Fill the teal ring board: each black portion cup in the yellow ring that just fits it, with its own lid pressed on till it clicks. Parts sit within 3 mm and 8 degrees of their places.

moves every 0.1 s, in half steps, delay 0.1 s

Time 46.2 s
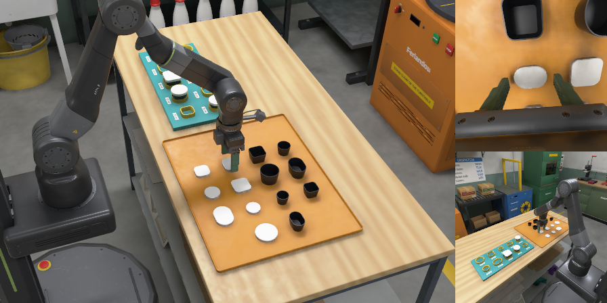C542 R506798563500600500533500406070e441673561

R497500500
R499508502
R499516502500498500500
R499516502
R497512500500500500460
R498506499500500500460
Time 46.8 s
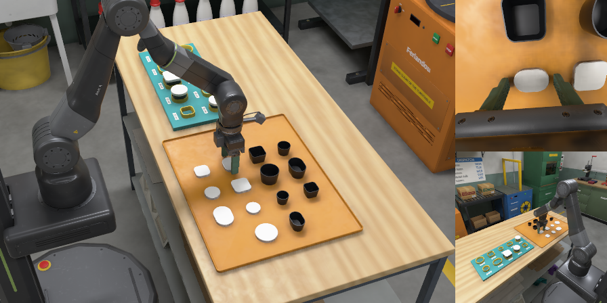C542 R506801563500600500534500406070e443674561

R498502499500500500460
hold
R497500500500500500490
R497500500500500500490
R497500500500500500490
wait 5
R498486499
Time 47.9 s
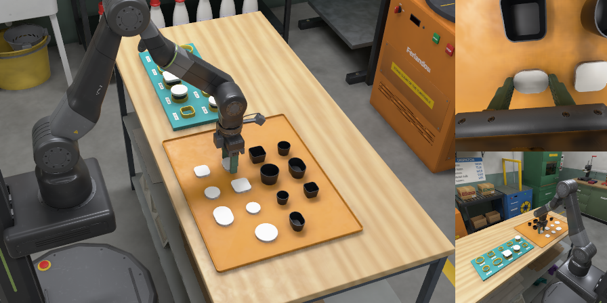C542 R506802563500600500534500406055e443675562

R500468497
R506442489
R516424477
R534426455
R550442435500498500500
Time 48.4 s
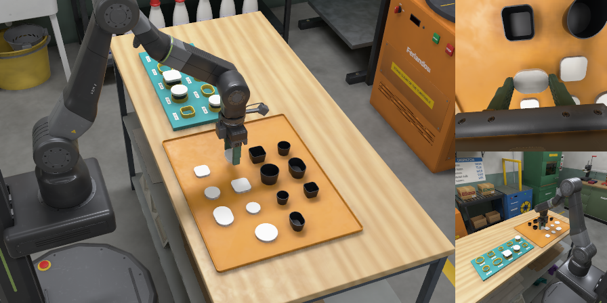C542 R508789559500600500534500406055e438671559

R562466421
R564484415
R565494414
R565498414
R565498414
